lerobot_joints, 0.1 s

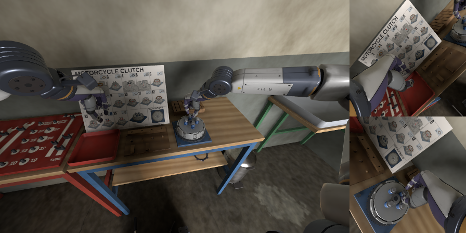R joints 118 50 -118 110 -96 48 -144, 561 -168 941, 0 0 -100, 88 48 0, 11, tips 15 28 124, 15 65 125, 6 44 74, -10 40 66, -22 39 59. L joints 119 57 -97 121 83 -73 53, 497 177 1033, 0 0 -100, -97 26 0, 11, tips 15 -28 124, 15 -66 126, 7 -43 74, -10 -40 66, -22 -39 59. Torso joints 588. Base. Camera 133 -15 1308, 75 -13 -65, -18 -98 0
{"right_j1.pos": 118.4, "right_j2.pos": 50.4, "right_j3.pos": -117.5, "right_j4.pos": 110.4, "right_j5.pos": -95.8, "right_j6.pos": 47.6, "right_j7.pos": -144.4, "right_grip.pos": 11, "right_thumb_x.pos": 15.4, "right_thumb_y.pos": 28.5, "right_thumb_z.pos": 124.0, "right_index_x.pos": 15.3, "right_index_y.pos": 65.1, "right_index_z.pos": 125.3, "right_middle_x.pos": 5.8, "right_middle_y.pos": 43.6, "right_middle_z.pos": 74.1, "right_ring_x.pos": -9.7, "right_ring_y.pos": 40.1, "right_ring_z.pos": 66.1, "right_little_x.pos": -21.6, "right_little_y.pos": 39.3, "right_little_z.pos": 59.4, "left_j1.pos": 118.6, "left_j2.pos": 56.6, "left_j3.pos": -96.7, "left_j4.pos": 121.4, "left_j5.pos": 83.4, "left_j6.pos": -73.0, "left_j7.pos": 52.8, "left_grip.pos": 12, "left_thumb_x.pos": 15.0, "left_thumb_y.pos": -28.3, "left_thumb_z.pos": 124.2, "left_index_x.pos": 15.4, "left_index_y.pos": -65.8, "left_index_z.pos": 125.7, "left_middle_x.pos": 6.7, "left_middle_y.pos": -43.4, "left_middle_z.pos": 73.9, "left_ring_x.pos": -9.7, "left_ring_y.pos": -40.4, "left_ring_z.pos": 65.9, "left_little_x.pos": -21.6, "left_little_y.pos": -38.9, "left_little_z.pos": 59.5, "t1.pos": 587.6, "forward.pos": 0.0, "left.pos": 0.0, "turn_left.pos": 0.0}

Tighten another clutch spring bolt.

{"right_j1.pos": 118.3, "right_j2.pos": 50.4, "right_j3.pos": -117.6, "right_j4.pos": 110.5, "right_j5.pos": -96.0, "right_j6.pos": 47.5, "right_j7.pos": -144.1, "right_grip.pos": 11, "right_thumb_x.pos": 15.5, "right_thumb_y.pos": 28.3, "right_thumb_z.pos": 124.0, "right_index_x.pos": 14.9, "right_index_y.pos": 64.9, "right_index_z.pos": 125.8, "right_middle_x.pos": 5.7, "right_middle_y.pos": 43.7, "right_middle_z.pos": 74.3, "right_ring_x.pos": -9.7, "right_ring_y.pos": 40.1, "right_ring_z.pos": 66.3, "right_little_x.pos": -20.6, "right_little_y.pos": 38.6, "right_little_z.pos": 59.7, "left_j1.pos": 118.6, "left_j2.pos": 56.6, "left_j3.pos": -96.7, "left_j4.pos": 121.4, "left_j5.pos": 83.4, "left_j6.pos": -73.0, "left_j7.pos": 52.8, "left_grip.pos": 12, "left_thumb_x.pos": 15.0, "left_thumb_y.pos": -28.4, "left_thumb_z.pos": 124.2, "left_index_x.pos": 15.3, "left_index_y.pos": -65.6, "left_index_z.pos": 125.7, "left_middle_x.pos": 6.6, "left_middle_y.pos": -43.5, "left_middle_z.pos": 74.0, "left_ring_x.pos": -9.7, "left_ring_y.pos": -40.4, "left_ring_z.pos": 66.0, "left_little_x.pos": -20.7, "left_little_y.pos": -38.9, "left_little_z.pos": 59.6, "t1.pos": 587.6, "forward.pos": 0.0, "left.pos": 0.0, "turn_left.pos": 0.0}
